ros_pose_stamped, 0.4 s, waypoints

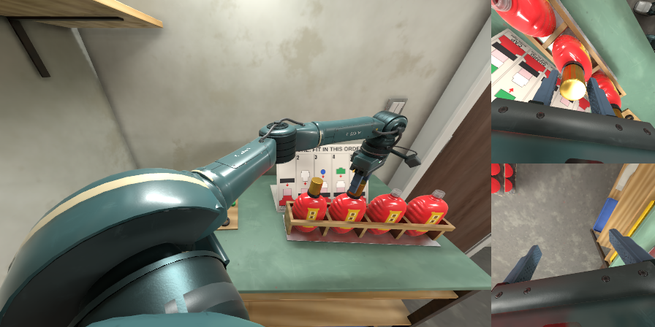R 377 -299 343, 0 0 -100, 0 100 0, 110. L 620 212 234, 0 0 -100, -100 2 0, 48. Base. Head 56 32. Camera 79 74 587, 47 70 -54, 83 -56 0
right_pose: {position: {x: 0.3771, y: -0.2985, z: 0.3434}, orientation: {x: 0.001, y: 1.000, z: 0.000, w: 0.000}}
right_gripper: {position: 0.1100}
left_pose: {position: {x: 0.6205, y: 0.2124, z: 0.2342}, orientation: {x: -0.701, y: 0.713, z: -0.001, w: 0.000}}
left_gripper: {position: 0.0478}
base: {forward: 0.0000, left: 0.0000, turn_left: 0.000}
head: {pan: 0.977, tilt: 0.566}

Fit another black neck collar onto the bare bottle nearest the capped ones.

left_pose: {position: {x: 0.6205, y: 0.2124, z: 0.2997}, orientation: {x: -0.701, y: 0.713, z: -0.001, w: 0.000}}
base: {forward: 0.0001, left: 0.0000, turn_left: 0.000}
